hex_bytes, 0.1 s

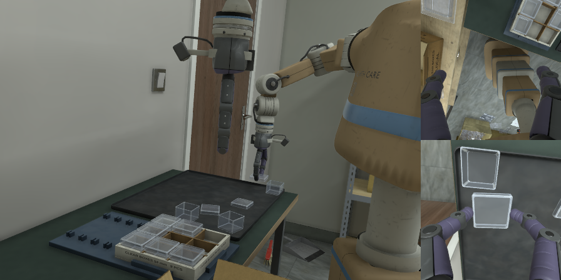R 196 356 1314, 0 100 0, -36 0 -93, 51, tips 0 -33 146, 0 34 146. L 29 107 613, 0 100 0, 4 0 100, 126, tips 0 75 146, 0 -74 147. Base. Camera 422, 1 19 98, 100 -8 0

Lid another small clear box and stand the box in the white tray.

8BC7BF8047FB80A830B76800800800800800800800800800800800800000800800800800800800800800800
